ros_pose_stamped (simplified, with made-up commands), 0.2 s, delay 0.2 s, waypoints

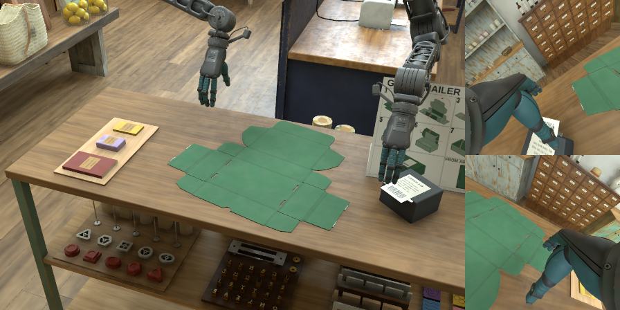R 260 -187 1026, -13 9 -99, 98 -11 -14, 96, tips 15 -12 123, 21 106 124, 4 106 125, -13 107 122. L 426 347 995, 0 0 -100, -100 0 0, 96, tips 15 12 123, 21 -106 124, 4 -106 125, -13 -107 122. Base. Camera 1591 337 1776, -78 -28 -57, -34 94 1
right_pose: {position: {x: 0.2598, y: -0.1872, z: 1.0259}, orientation: {x: -0.744, y: -0.663, z: 0.020, w: 0.076}}
right_gripper: {position: 0.0960}
right_thumb: {thumb_x: 0.0150, thumb_y: -0.0121, thumb_z: 0.1230}
right_index: {index_x: 0.0211, index_y: 0.1057, index_z: 0.1242}
right_middle: {middle_x: 0.0040, middle_y: 0.1064, middle_z: 0.1253}
right_ring: {ring_x: -0.0125, ring_y: 0.1067, ring_z: 0.1216}
left_pose: {position: {x: 0.4256, y: 0.3466, z: 0.9951}, orientation: {x: -0.707, y: 0.707, z: 0.000, w: 0.000}}
left_gripper: {position: 0.0960}
left_thumb: {thumb_x: 0.0150, thumb_y: 0.0120, thumb_z: 0.1231}
left_index: {index_x: 0.0211, index_y: -0.1056, index_z: 0.1242}
left_middle: {middle_x: 0.0040, middle_y: -0.1062, middle_z: 0.1253}
left_ring: {ring_x: -0.0126, ring_y: -0.1069, ring_z: 0.1215}
base: {forward: 0.0000, left: 0.0000, turn_left: 0.000}

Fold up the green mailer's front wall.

right_pose: {position: {x: 0.2514, y: -0.2015, z: 1.0288}, orientation: {x: -0.753, y: -0.653, z: 0.064, w: 0.049}}
right_thumb: {thumb_x: 0.0149, thumb_y: -0.0120, thumb_z: 0.1231}
right_index: {index_x: 0.0211, index_y: 0.1056, index_z: 0.1243}
right_ring: {ring_x: -0.0126, ring_y: 0.1067, ring_z: 0.1216}
left_pose: {position: {x: 0.4253, y: 0.3468, z: 0.9952}, orientation: {x: -0.707, y: 0.707, z: 0.000, w: 0.000}}
